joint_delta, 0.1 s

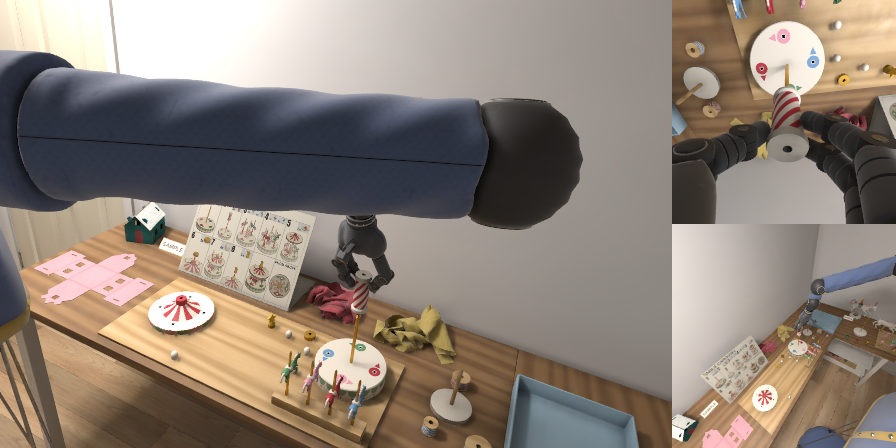R joints 96 54 -110 112 -64 -16 51, 767 -326 1061, 29 2 -96, -8 100 0, 27, tips 0 -25 176, 15 25 178, -15 25 178. Torso joints 896. Base. Camera 16 -803 1645, 71 54 -45, 65 -76 10

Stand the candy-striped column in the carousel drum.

R493498492496512494496485t500513496i500489497m500489497 T501 B500500500
